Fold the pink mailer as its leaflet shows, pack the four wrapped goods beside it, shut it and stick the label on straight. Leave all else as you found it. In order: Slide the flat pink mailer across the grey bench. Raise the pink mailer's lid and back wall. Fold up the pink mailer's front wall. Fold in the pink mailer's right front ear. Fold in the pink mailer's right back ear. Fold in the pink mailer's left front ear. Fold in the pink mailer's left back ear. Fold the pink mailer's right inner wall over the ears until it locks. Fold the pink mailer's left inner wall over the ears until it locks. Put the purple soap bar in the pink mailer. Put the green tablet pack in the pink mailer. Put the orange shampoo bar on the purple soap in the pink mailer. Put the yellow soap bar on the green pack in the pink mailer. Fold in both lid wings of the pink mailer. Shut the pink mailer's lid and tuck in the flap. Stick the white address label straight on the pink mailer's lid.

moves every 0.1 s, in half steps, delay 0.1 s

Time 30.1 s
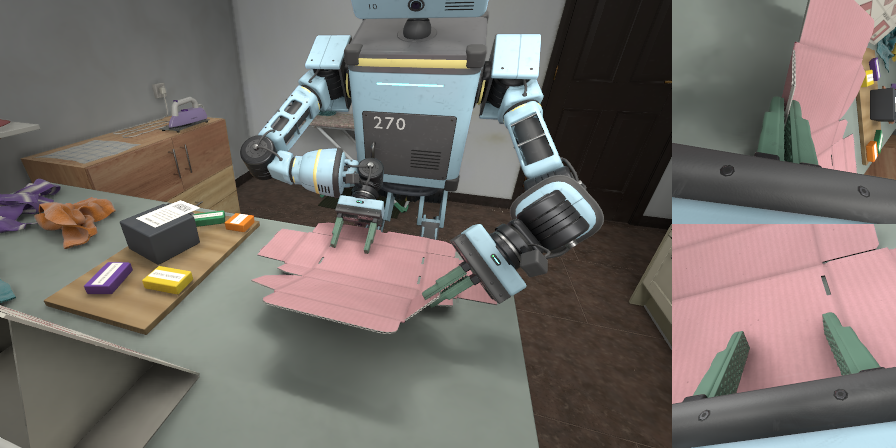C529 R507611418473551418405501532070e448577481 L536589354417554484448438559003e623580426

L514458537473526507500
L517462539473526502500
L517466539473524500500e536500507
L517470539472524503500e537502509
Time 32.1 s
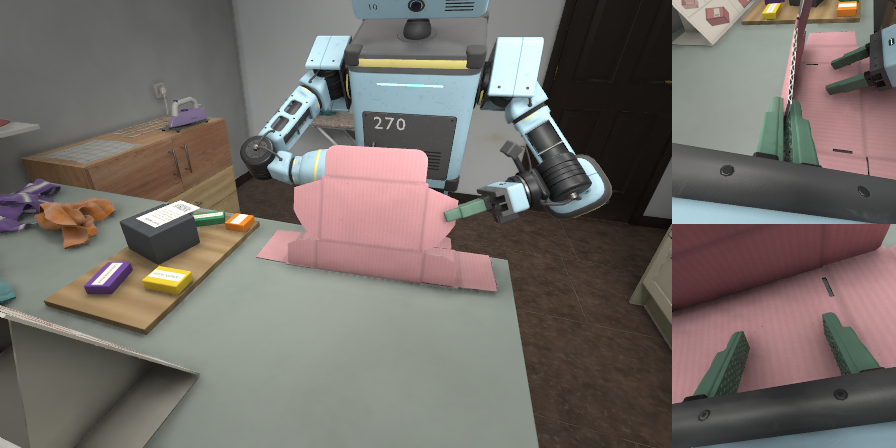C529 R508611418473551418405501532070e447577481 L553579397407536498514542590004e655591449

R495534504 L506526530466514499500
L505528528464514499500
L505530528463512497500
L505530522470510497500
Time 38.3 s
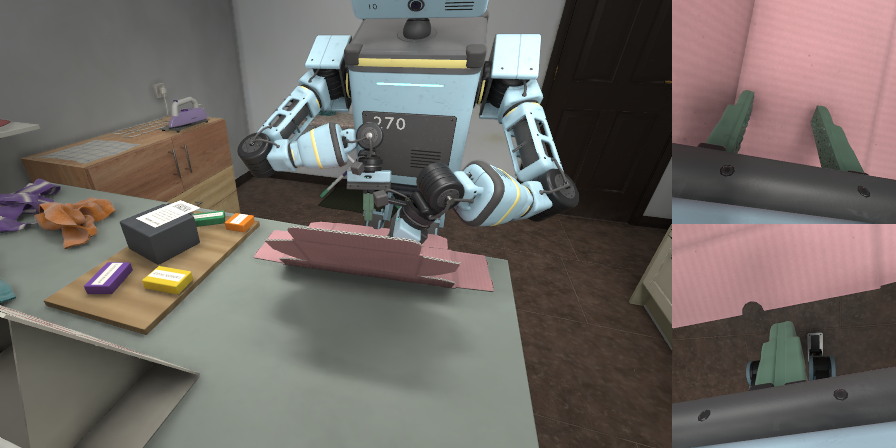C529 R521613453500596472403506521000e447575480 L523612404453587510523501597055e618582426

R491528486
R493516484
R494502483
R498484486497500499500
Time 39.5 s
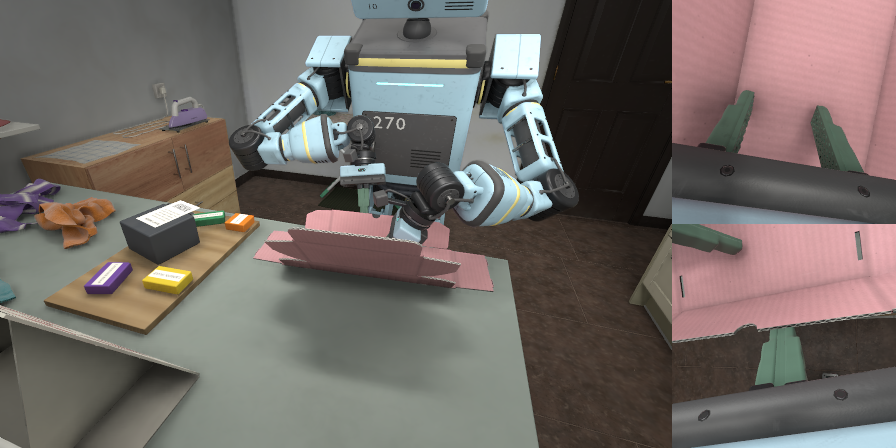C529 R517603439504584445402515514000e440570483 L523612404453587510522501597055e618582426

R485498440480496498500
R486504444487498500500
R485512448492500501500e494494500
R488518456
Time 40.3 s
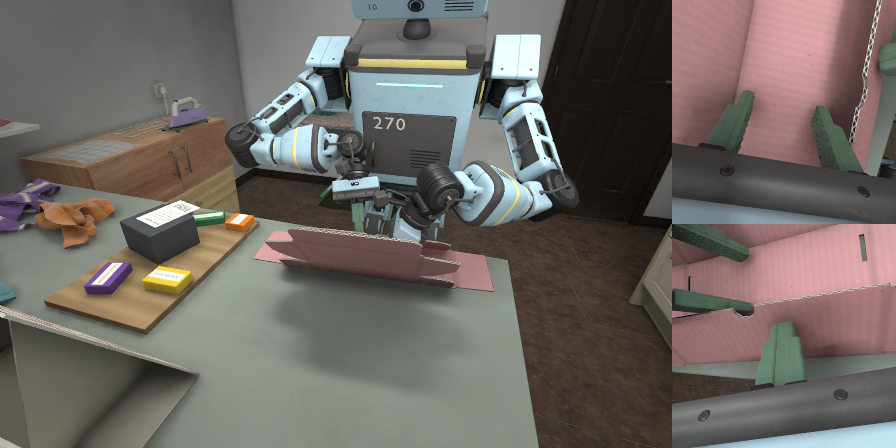C529 R514606425506578437402516511000e438569484 L523612404453587510522501597055e618582426

hold
R490478514511500490500
R482452535525502479500
R475444546529502474500
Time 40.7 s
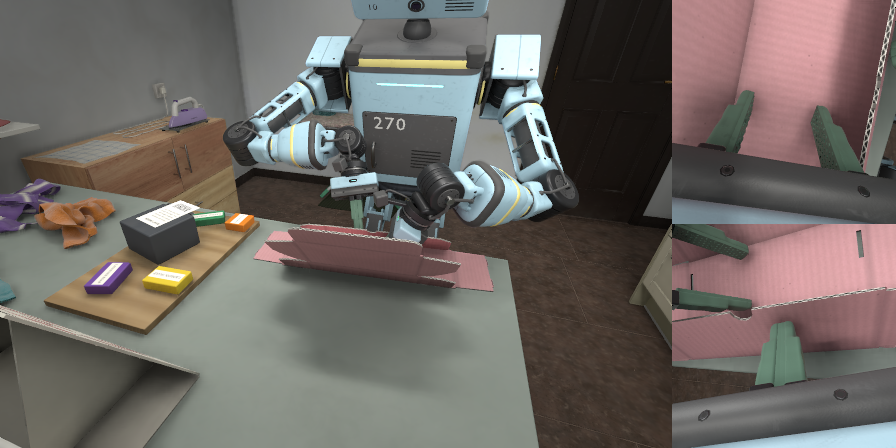C529 R513603427510581442403520512000e436568485 L523612404452587510522501597055e618582426

R476452548529504474500
R473470547527504472500e455466548
R471490545527506472500
R466504543526506470500
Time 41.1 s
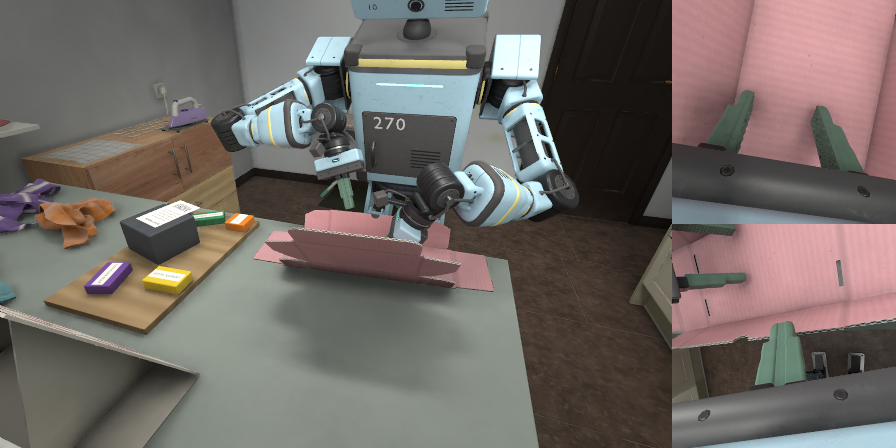C529 R507594438525587458409536520000e427560493 L523612404452587510522501597055e618582426

R466514543525508469500
R464518543524508469500
R466518543524508471500
R465516541524508471500
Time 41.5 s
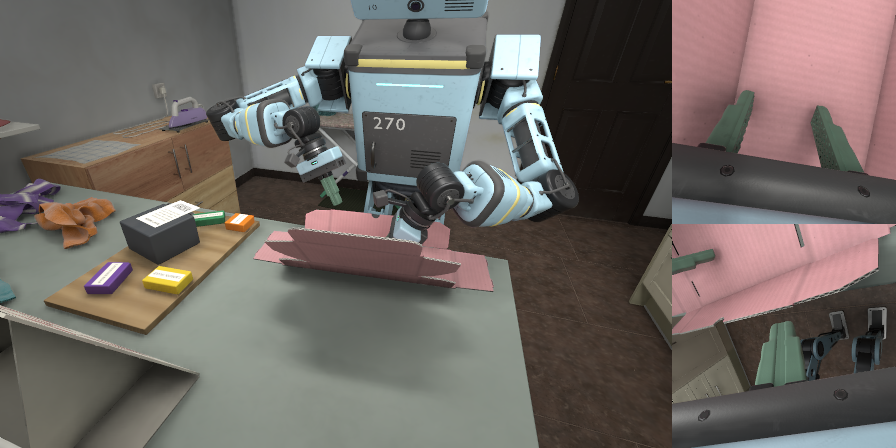C529 R500597448542586472420550533000e419558510 L523612404453587510522501597055e618582426

R464518539524508471500
R464520537522508472500
R466528524521506474500
R467550490513504483500
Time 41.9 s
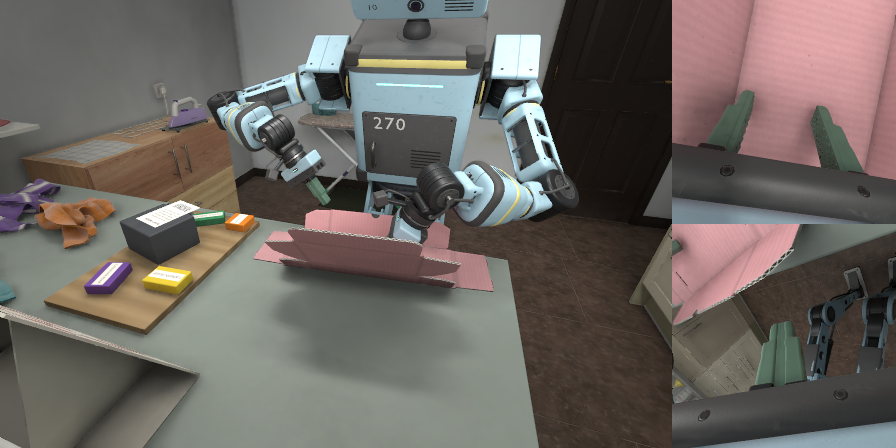C529 R493601456559579483434559547000e415553526 L523612404453587510522501597055e618582426

R471564455506504492500
R478528433505510496500
R485482423508520498500
R499464425510524497500e509500449
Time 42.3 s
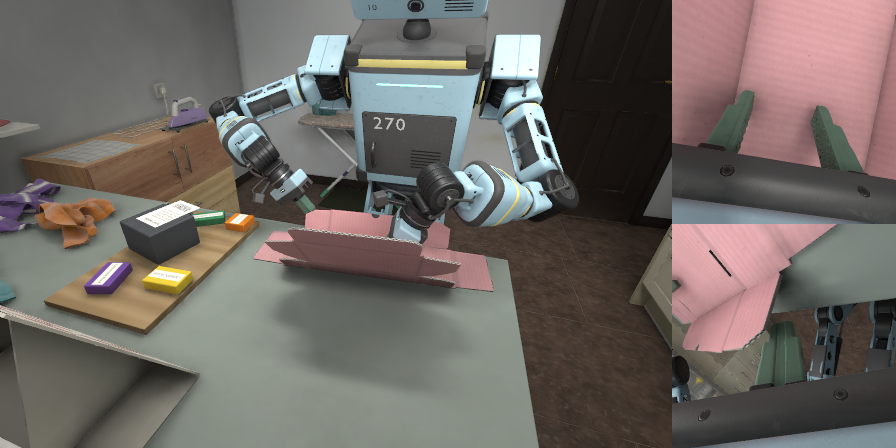C529 R487608447563576484441560554000e416558524 L523612404453587510522501597055e618582426

R512474433515526493500
R524482444518526490500
R534490455520524489500
R538498469522522491500
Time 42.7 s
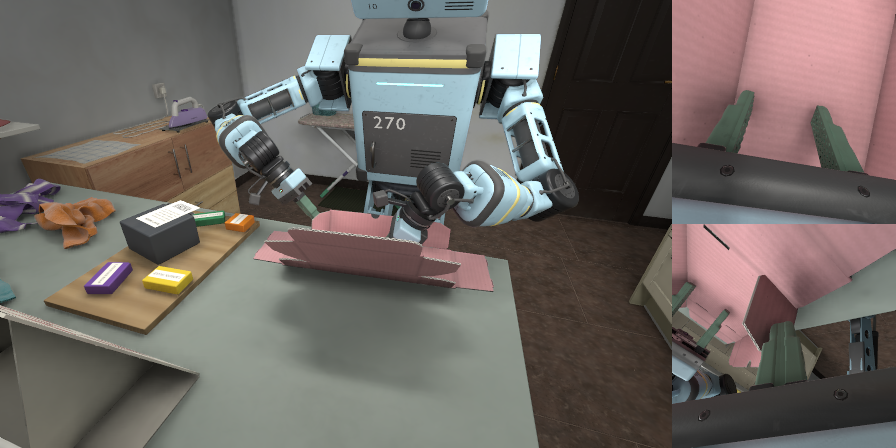C529 R490603434563575481456555571000e419559514 L523612404453587510522501597055e618582426

R541502478525520492500
R541510491523518494500
R540516501520516496500
R542522512517516494500
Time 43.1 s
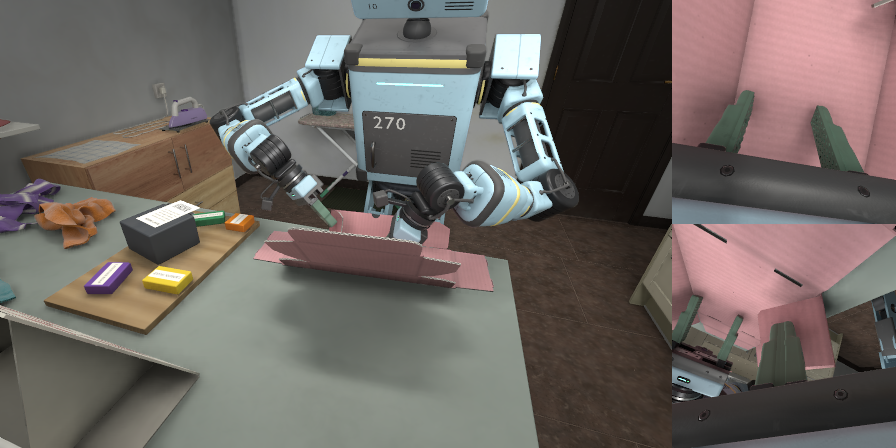C529 R499603431565575484470544585000e422562505 L523612404453587510522501597055e618582426

R538522515513514496500
R524514509508508498500
R502504499504504499500
R467486481510512497500
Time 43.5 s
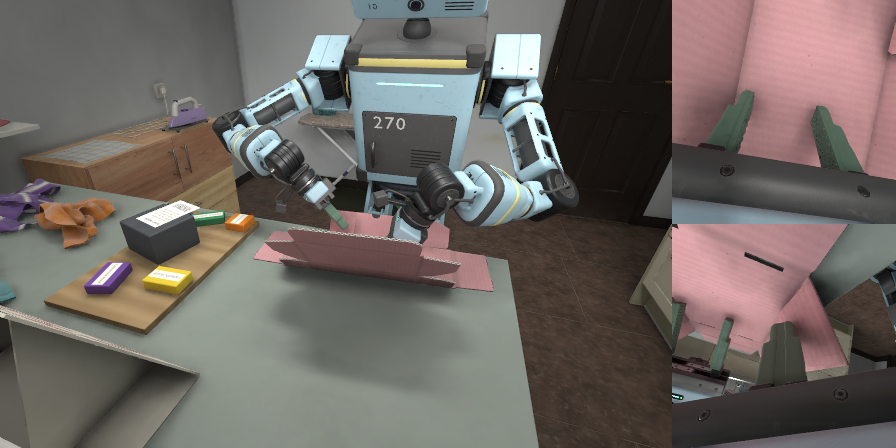C529 R506606434565574485479537590000e424564504 L523612404453587510522501597055e618582426

R431470470517520494500
R410472475519524494500
R411484491516524497500
R442494498508516499500e483478525
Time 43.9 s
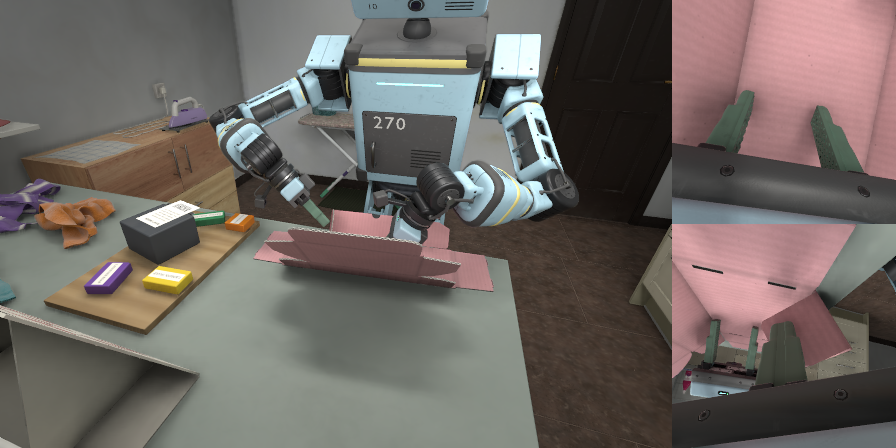C529 R491601430565574484493527596000e422561506 L523612404453587510522501597055e618582426

hold
hold
R499502496
hold
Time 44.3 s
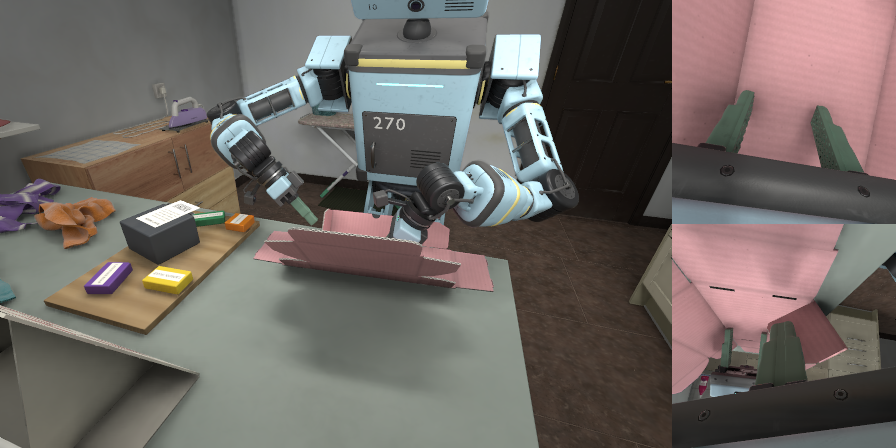C529 R487601430564574482498525597000e419558509 L523612404453587510522501597055e618582426

R481510473505504496500
R459518440511512494500
R445524417514516491500
R442524412514516491500
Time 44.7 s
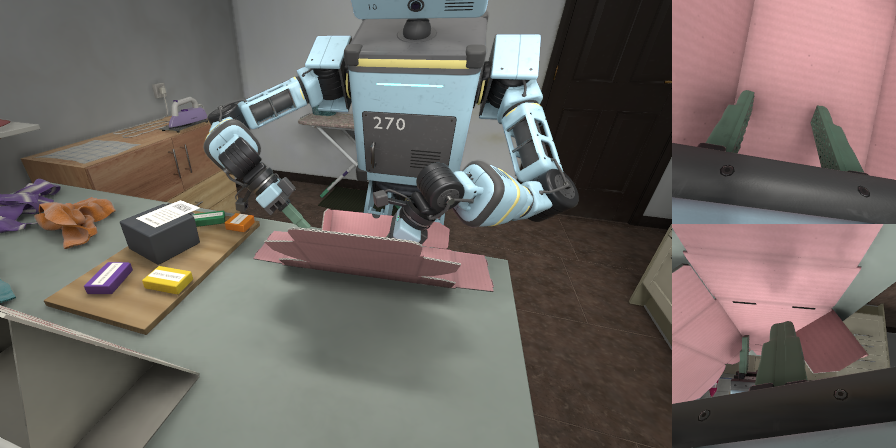C529 R481603422566573482503521598000e421559506 L523612404453587510522501597055e618582426

R440524414514516491500
R442524414514516491500
R447524421513516494500
R454522429511514494500
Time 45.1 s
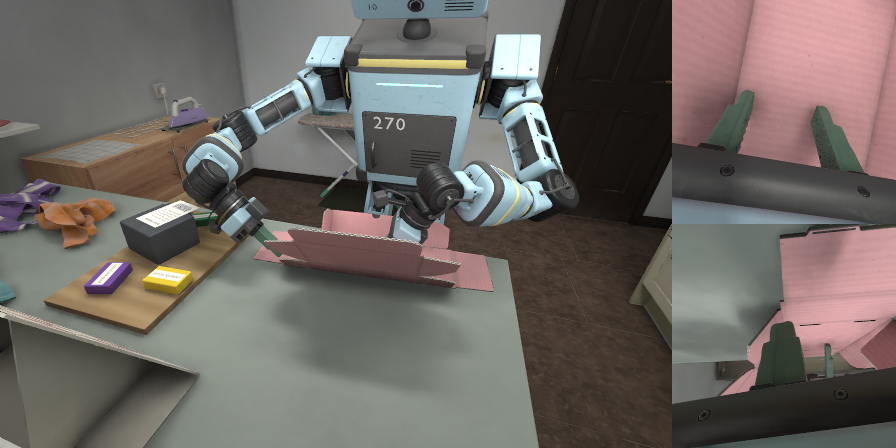C529 R467609402569570482517508598000e431562488 L523612404453587510522501597055e618582426

R462518437509512495500
R515514451508508498500e538492450
R569506467502504499500e522500476
R570488502494500500500
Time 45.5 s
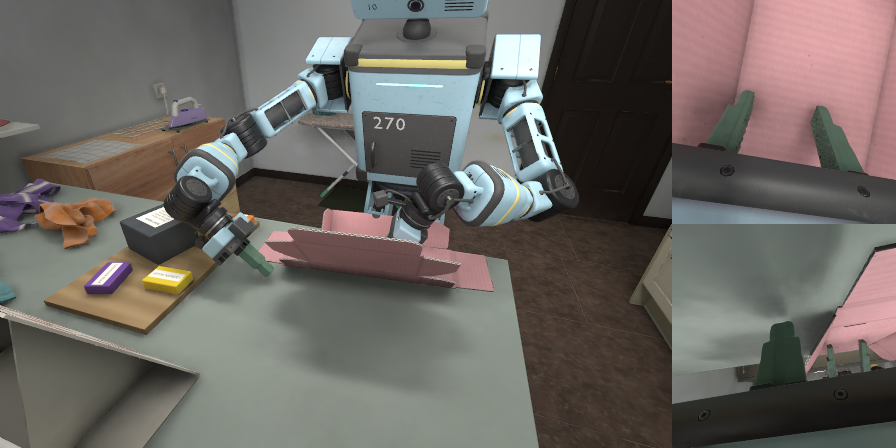C529 R468611393570569482523503597000e438561479 L523612404453587510522501597055e618582426

R540472539487500498500
R527466558483500499500
R545472559484500503500
R564478542486500509500
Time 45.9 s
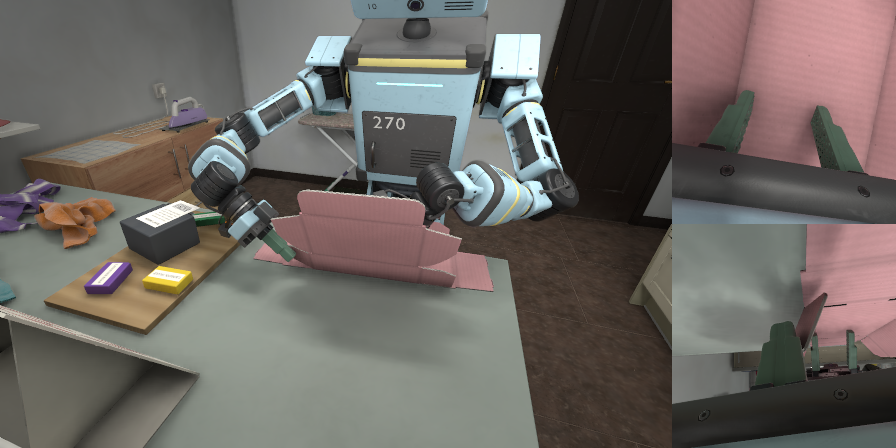C529 R478605401569567474523513596000e431563489 L523612404453588510522501597055e618582426

R576490521492500515500
R567504499499502515500
R553518483499502509500
R537528473497500505500
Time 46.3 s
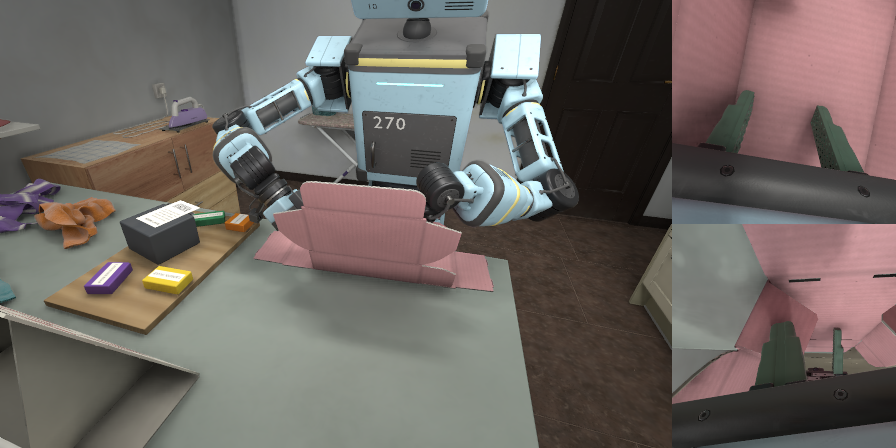C529 R492603404562572470523520595000e428562493 L523612404453587510522501597055e618582426

R530532469e522510472
R520524477
R509512489
R492478501504502507500
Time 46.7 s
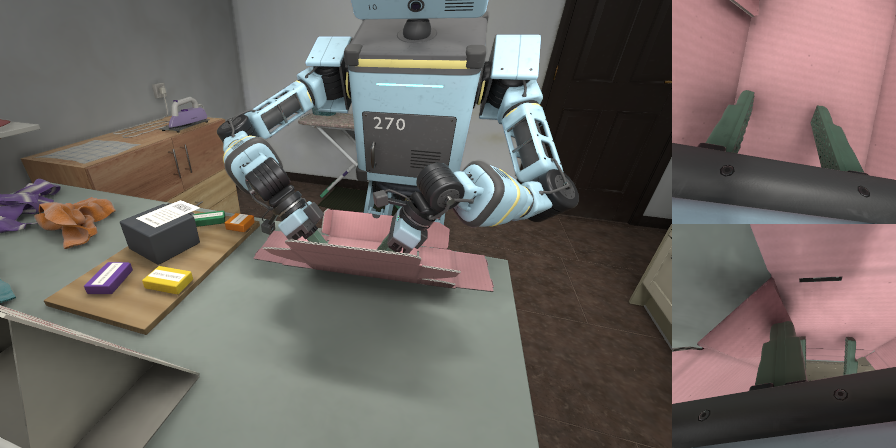C529 R498608400561573469522522595000e433564487 L523612404453587510522501597055e618582426

R478438516512504517500
R486428534518506524500
R512450555522504529540
R536488558523502530540
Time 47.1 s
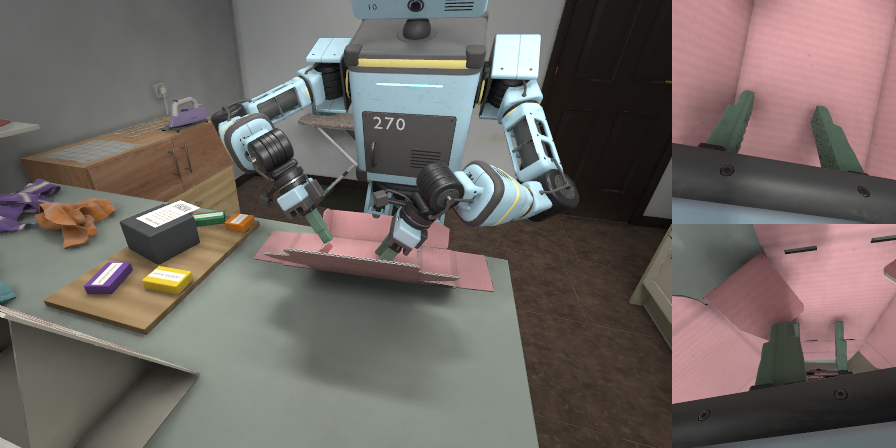C529 R496596405550583475523516596000e430556486 L523612404453587510522501597055e618582426

R546518544523502532540
R549544526524504530540e545486443
R548560512522504529540
R537564503518502524540
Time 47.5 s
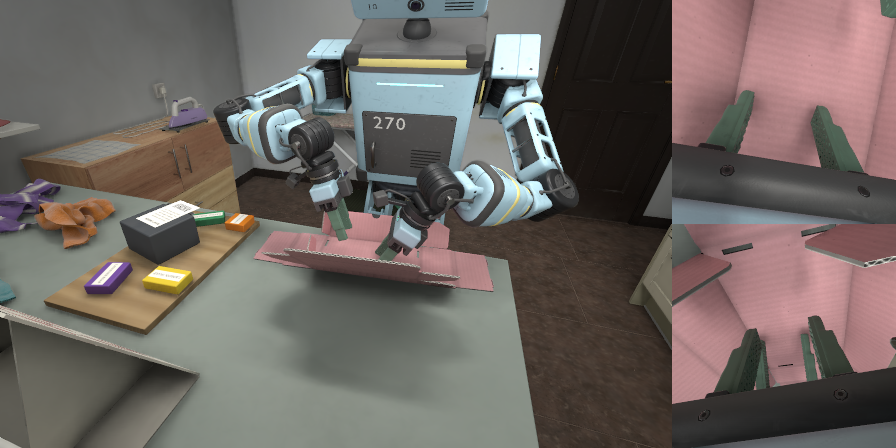C529 R506601414529595489523505597052e435551477 L523612404453587510522501597055e618582426

R523562501513500515531
R510556499506500506500
R504552499
R499538498
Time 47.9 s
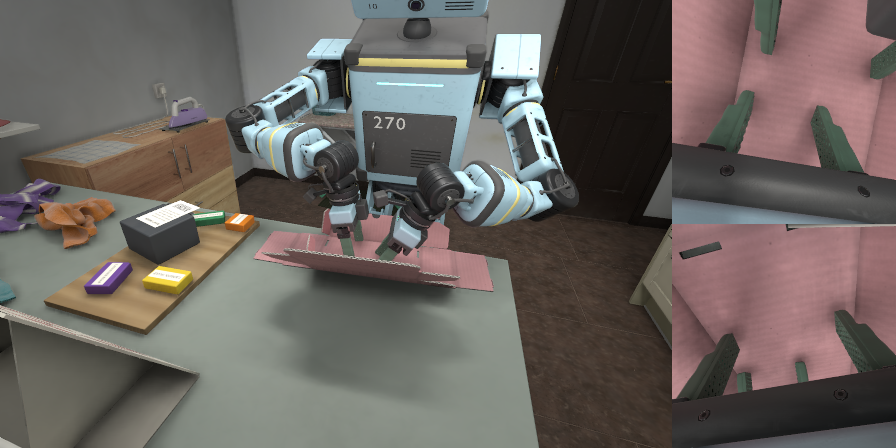C529 R511613415520598496523499597090e444554470 L523612404453587510522501597055e618582426

R499528498
hold
hold
L525504506497500497460
L550470511497500499460
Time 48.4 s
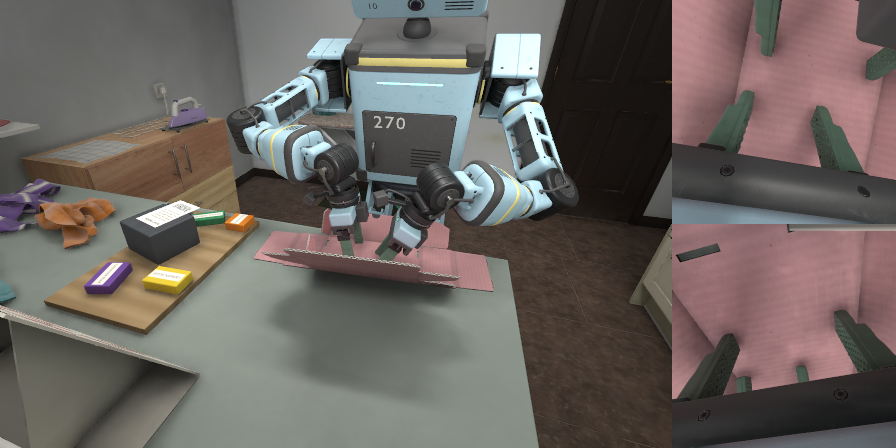C529 R511613415520598495523500597090e445555470 L523612404453587510522501597053e620582427

L562438509494500502460
L559424512496500506469
L557438528499500504500
L559452540502500506500
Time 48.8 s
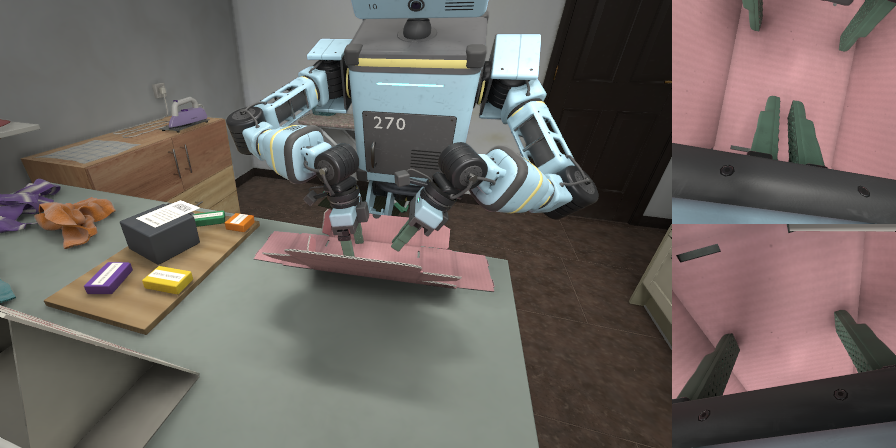C529 R511613414520598495523500597090e445555470 L534601407451587507522504598003e630579426

L564466553502502508500
L565478563502502508500
L562494568504502507500
L560508567505500509500
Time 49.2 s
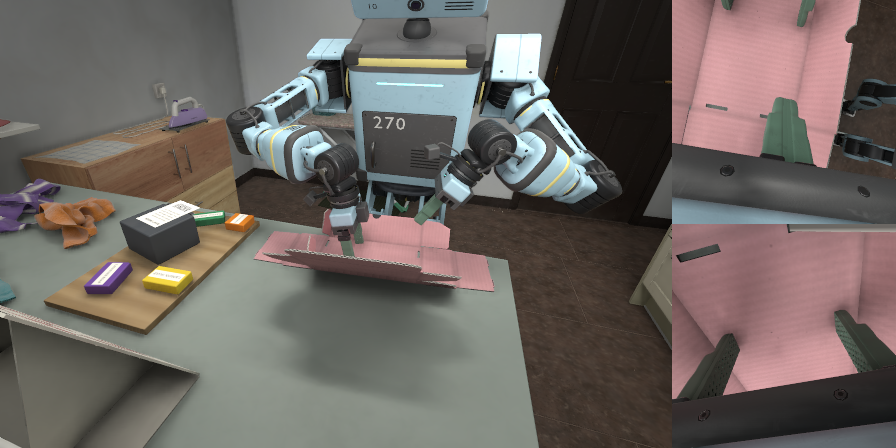C529 R511613414520598495523500597090e445555470 L549592420446584508522505597000e649578433

L557526565506500511500
L553540565508502510500
L548548556508502510500
L540552539507500508500
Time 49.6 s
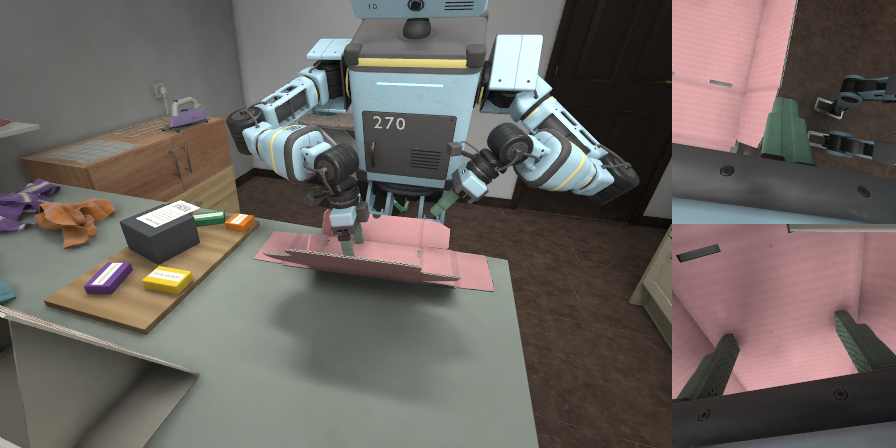C529 R511613414520598495523500597090e445555470 L560597433441580511522503597000e663578444

L524560496
L503560453501500502500
L483520423497500503500
L470476415490500503500
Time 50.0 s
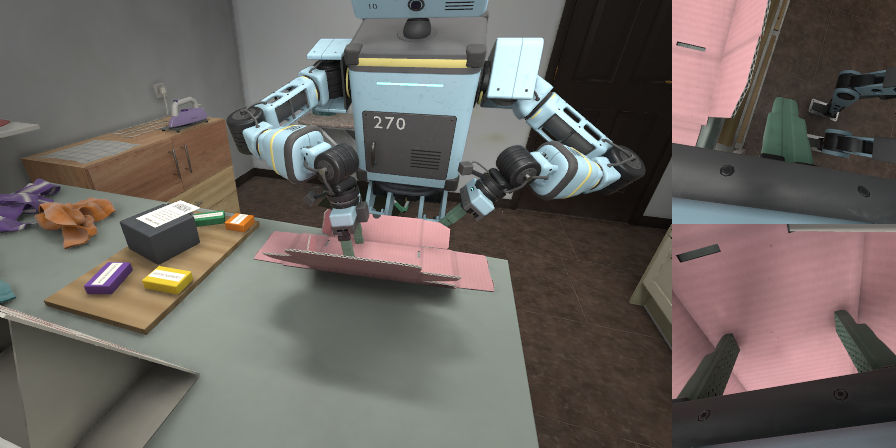C529 R511613414520598495523500597090e445555470 L565610432437577513522502597000e670578451

L446458425491500505500
R499528503 L423468445498500507500
L417488479508500504500
L422508507512500498500
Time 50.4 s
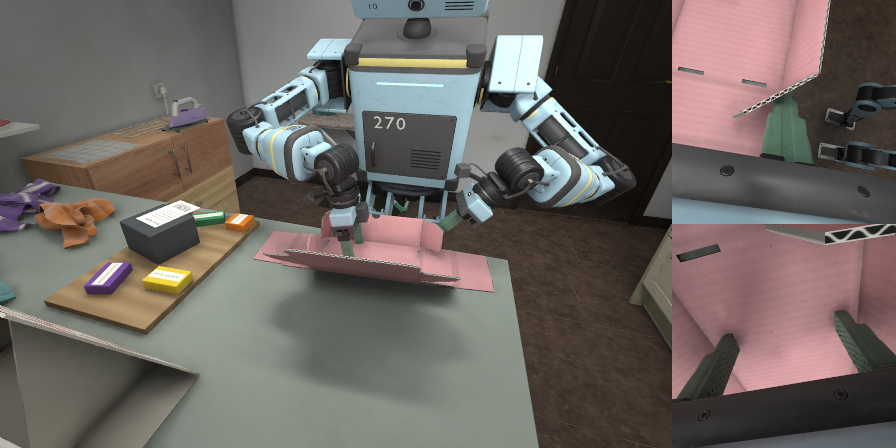C529 R511613414520598495523500597090e445555470 L556603419435575510522507597000e660581443

L439522526
L458526533
L478518524
L497504503503500501500
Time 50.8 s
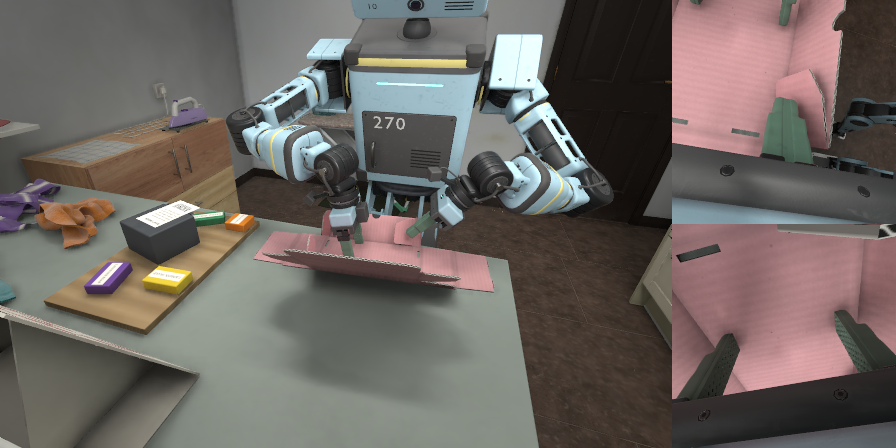C529 R511613414520598495523500597090e444555470 L542606424435575514522502597000e647587440

L522484472
L549468444499500503500
L572470438496500501500
L578486443494500500500
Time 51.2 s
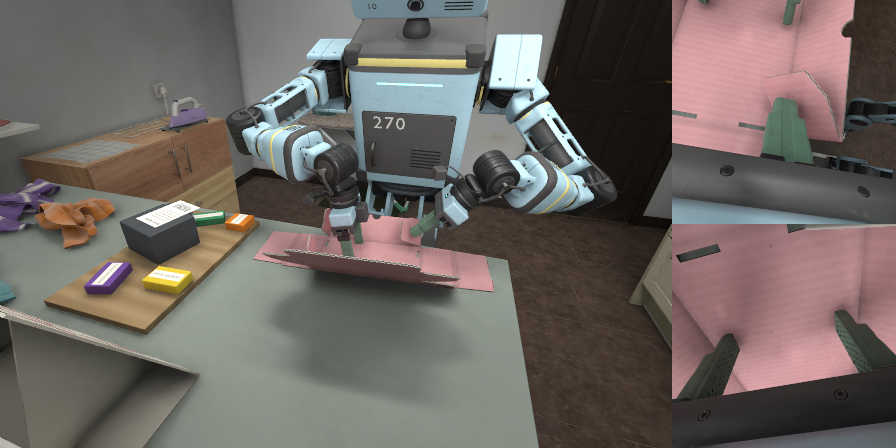C529 R511613414520598495523500597090e444555470 L549601417434574513522502597000e655582439

L554506428496500501500
L525518414499500503500
L505516439501500502500
L500508475
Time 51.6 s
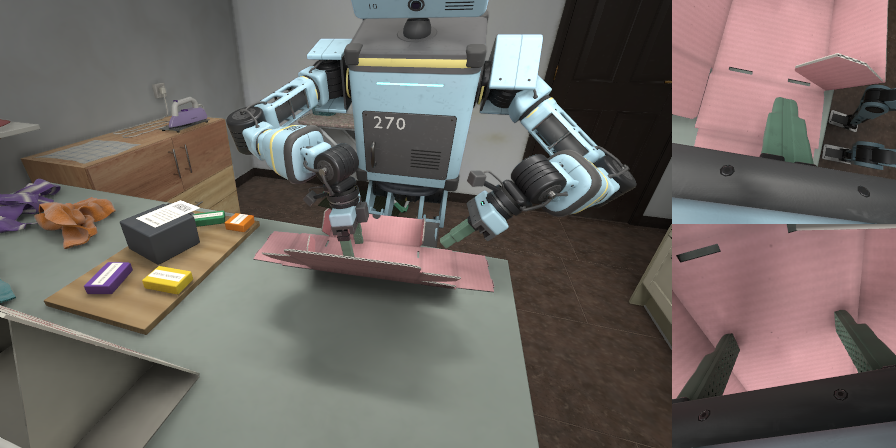C529 R511613414520598495523500597090e444555470 L559602402433574512522505597000e657579439

hold
hold
hold
hold
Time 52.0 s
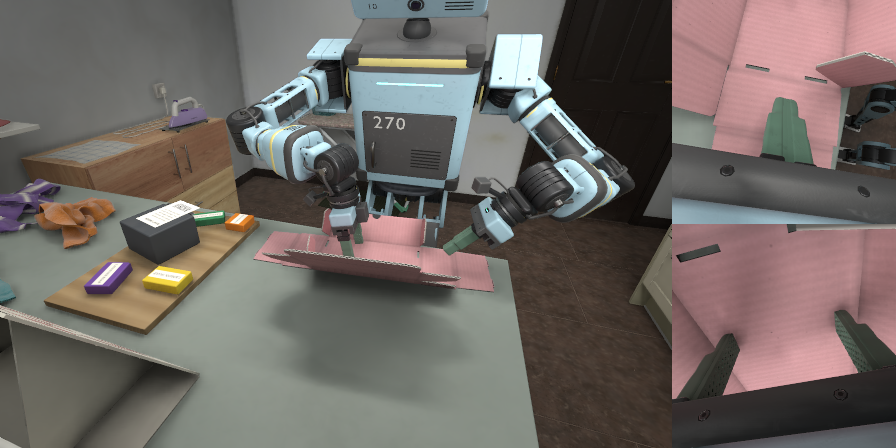C529 R511613414520598495523500597090e444555470 L559602401433574512522505597000e657579439

L500504500
hold
hold
hold
L504512454501500502500
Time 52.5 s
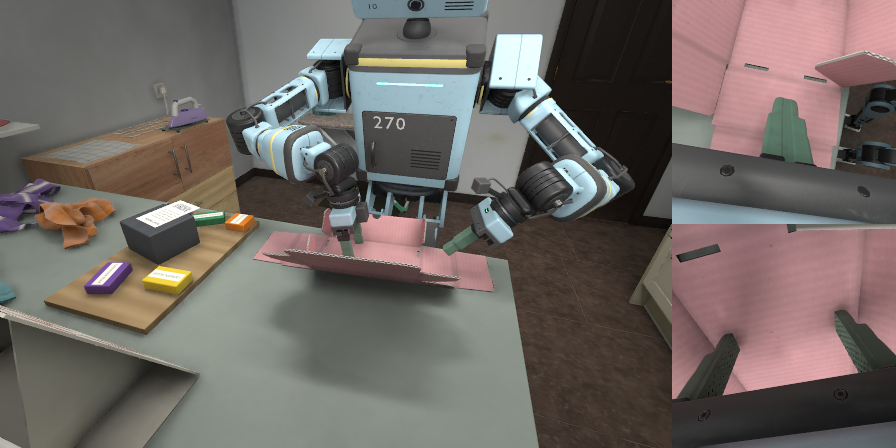C529 R511613414520598495523500597090e444555470 L559603402433574512522505597000e657579439

L509522411501500504500
L511528393501500504500
L513528393501500504500
L513526393501500504500
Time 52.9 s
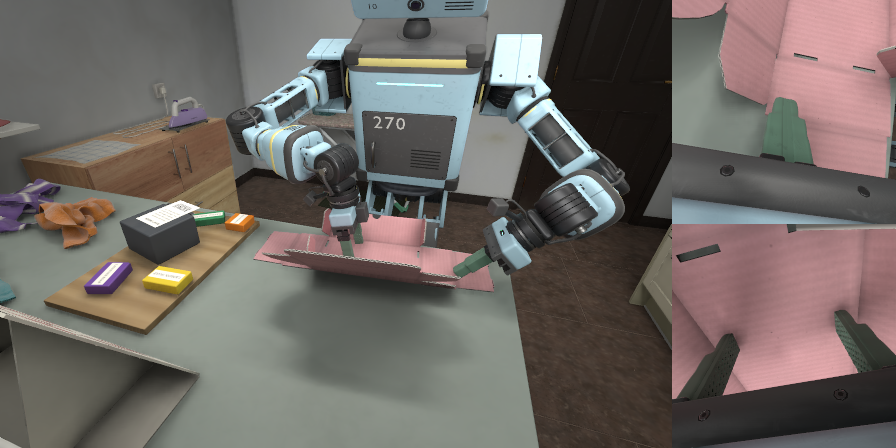C529 R511613414520598495523500597090e444555470 L562607382431571513523504597000e649579433

L504526402501500504500
L460518448
L422504500498498501500
L439482545491498505500
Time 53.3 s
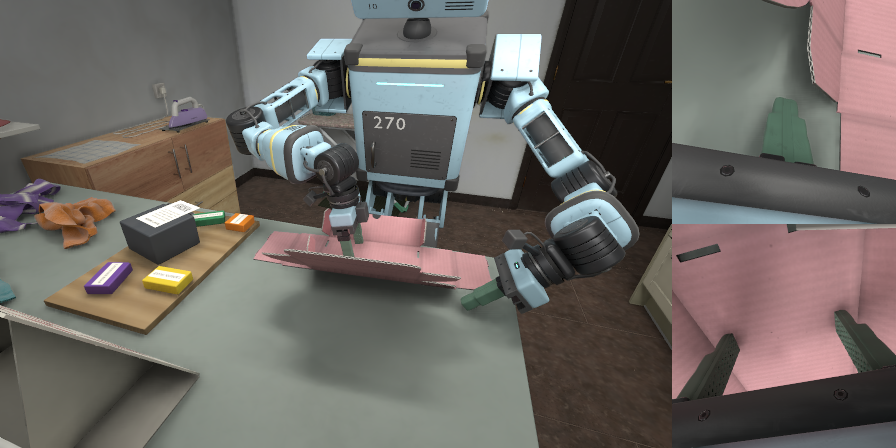C529 R511613414520598495523500597090e444555470 L557611370429570514523504597000e638578427

L481464571484500509500
L484460581481500506500
L455468582482500497500
L429488561487500492500
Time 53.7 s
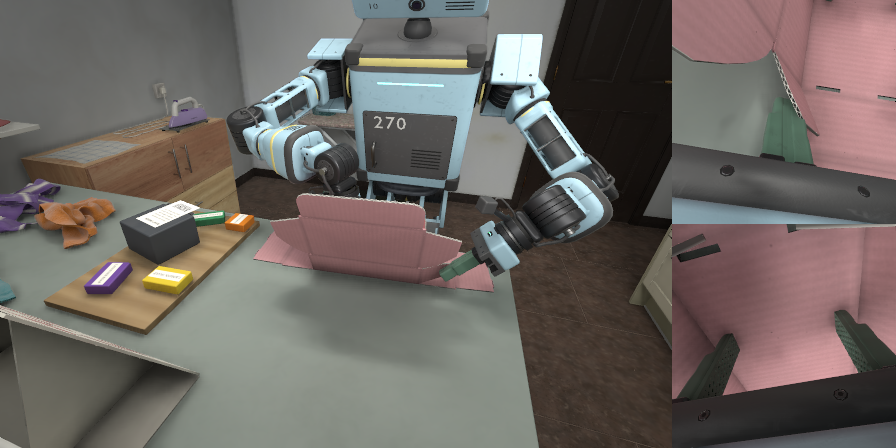C529 R511613414520598495523500597090e444555470 L549602386428569504522518596000e645582433

L424512531488498489500
L435528507491498492500
L448536496495500497500
L468528492
